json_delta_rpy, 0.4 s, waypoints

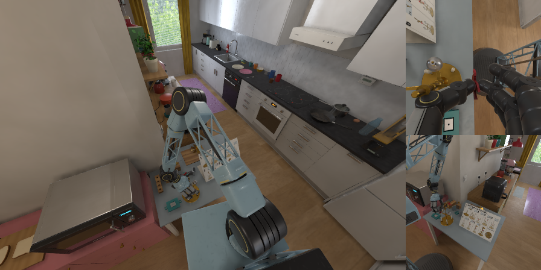R 405 165 251, -16 -47 -87, -96 -11 24, 3, tips 0 -9 174, 30 35 184, 0 17 180, -30 37 185. Base. Camera 17 184 1236, 66 -17 -73, -25 -97 0

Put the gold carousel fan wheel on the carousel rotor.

{"arm": {"position": {"x": 0.0, "y": 0.2, "z": -0.7}, "grip": 0.16, "thumb": {"thumb_x": 0.0, "thumb_y": -14.9, "thumb_z": 2.0}, "index": {"index_x": 0.0, "index_y": -7.7, "index_z": -4.1}, "middle": {"middle_x": 0.0, "middle_y": 6.0, "middle_z": -1.0}, "ring": {"ring_x": 0.0, "ring_y": -11.0, "ring_z": -5.1}}, "base": {"forward": 0.8, "left": 0.0, "turn_left": 0.0}}
